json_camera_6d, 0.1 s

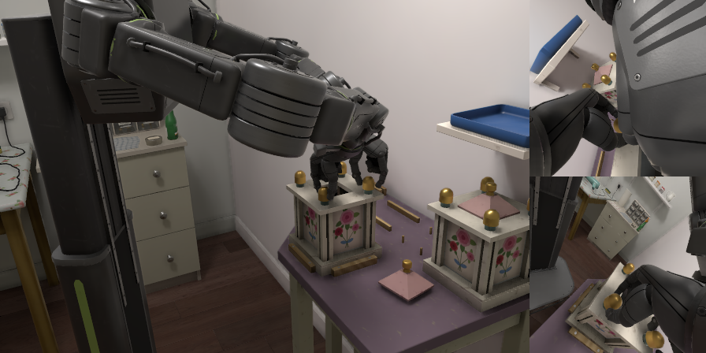R 118 31 912, 6 92 38, -43 -32 85, 13, tips 12 22 104, 13 58 105, 5 36 59, -8 33 53, -18 33 48. L 214 11 949, 6 92 38, -88 -13 46, 14, tips 13 -21 104, 13 -59 105, 5 -36 60, -8 -34 54, -18 -33 49. Base. Camera 555, -6 -93 -37
{"right": {"position": [0.118, 0.031, 0.912], "rotation": [-0.900, 0.218, -0.379, -0.432, -0.315, 0.845], "gripper": 0.013, "thumb": [0.012, 0.022, 0.104], "index": [0.013, 0.058, 0.105], "middle": [0.005, 0.036, 0.059], "ring": [-0.008, 0.033, 0.053], "little": [-0.018, 0.033, 0.048]}, "left": {"position": [0.214, 0.011, 0.949], "rotation": [-0.470, 0.364, -0.804, -0.880, -0.129, 0.456], "gripper": 0.014, "thumb": [0.013, -0.021, 0.104], "index": [0.013, -0.059, 0.105], "middle": [0.005, -0.036, 0.060], "ring": [-0.008, -0.034, 0.054], "little": [-0.018, -0.033, 0.049]}, "base": [0.000, 0.000, 0.000]}

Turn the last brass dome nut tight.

{"right": {"position": [0.118, 0.031, 0.913], "rotation": [-0.914, 0.206, -0.349, -0.400, -0.323, 0.858], "gripper": 0.011, "thumb": [0.013, 0.021, 0.104], "index": [0.013, 0.054, 0.105], "middle": [0.005, 0.036, 0.062], "ring": [-0.008, 0.033, 0.056], "little": [-0.018, 0.033, 0.050]}, "left": {"position": [0.214, 0.011, 0.949], "rotation": [-0.493, 0.360, -0.792, -0.868, -0.140, 0.477], "gripper": 0.014, "thumb": [0.013, -0.019, 0.105], "index": [0.013, -0.056, 0.106], "middle": [0.005, -0.036, 0.062], "ring": [-0.008, -0.034, 0.055], "little": [-0.018, -0.033, 0.050]}, "base": [0.000, 0.000, 0.000]}
